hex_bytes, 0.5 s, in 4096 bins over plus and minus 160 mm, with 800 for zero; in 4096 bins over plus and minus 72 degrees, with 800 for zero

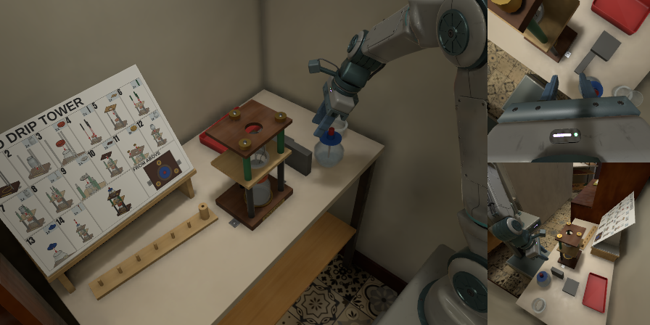R 144 638 759, -41 91 2, 5 0 100, 41. Camera 844, -5 70 71, 100 7 0

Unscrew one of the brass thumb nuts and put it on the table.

B9948955A7A86F4914A88
